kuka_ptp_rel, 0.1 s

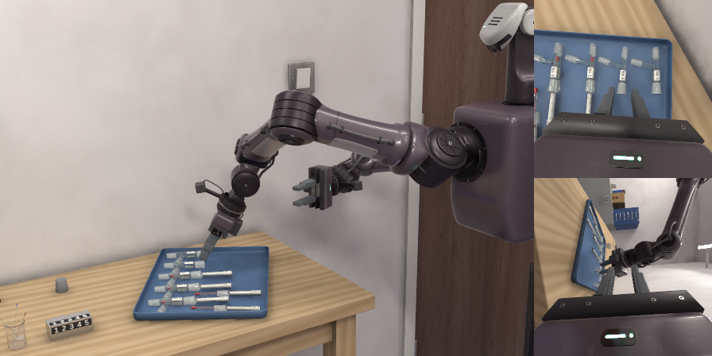R joints 67 -8 -70 45 -43 48 127, 494 294 150, -34 94 0, -1 0 100, 30. L joints -42 118 19 94 -59 -11 -9, 511 554 45, 26 43 -87, 85 -53 -1, 29. Torso joints 640. Camera -916 1176 633, 84 -47 -25, -50 -87 -3

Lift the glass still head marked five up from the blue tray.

R: PTP_REL {A1 -0.03, A2 0.05, A3 0.04, A4 0.10, A5 -0.01, A6 -0.05, A7 -0.01}
L: PTP_REL {A1 -1.52, A2 0.30, A3 0.02, A4 -1.07, A5 1.39, A6 0.16, A7 -0.25}
L: GRIP(27.4)
